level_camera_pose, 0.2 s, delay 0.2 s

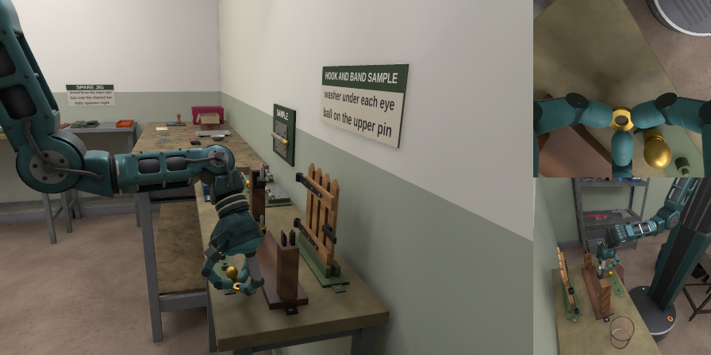R -52 404 595, 0 100 0, -63 0 78, 18, tips 0 -18 136, 15 8 136, -15 8 136. Camera 1277, 0 29 96, 100 -1 0
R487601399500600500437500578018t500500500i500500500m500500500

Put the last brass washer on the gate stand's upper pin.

R488596402501600502436500577003t500503498i495497497m505497497
